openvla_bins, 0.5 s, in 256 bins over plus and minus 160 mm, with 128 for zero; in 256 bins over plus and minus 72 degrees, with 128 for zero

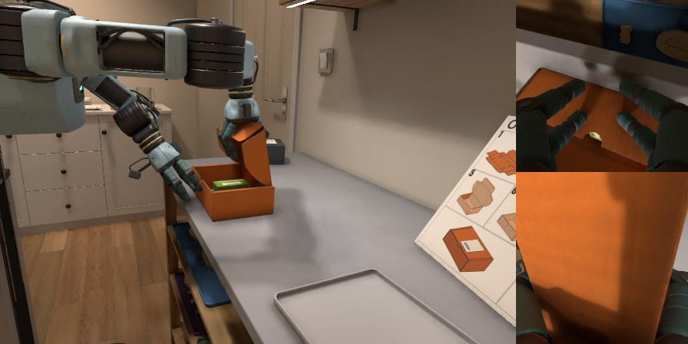R -34 -55 893, 6 95 31, 94 -16 32, 51, tips 19 -37 131, 19 31 131, -19 31 131, -19 -32 131. L -170 48 871, 59 79 16, -36 7 93, 32, tips 19 24 131, 19 -24 131, -19 -24 131, -19 24 131. Base. Camera 335, 3 -96 -28

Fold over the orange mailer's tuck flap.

128 128 128 128 128 128 142 128 121 128 128 140 129 128 141 129 128 119 128 128 128 128 128 128 128 73 128 128 128 128 128 128 128 128 128 128 128 128 128 128 128
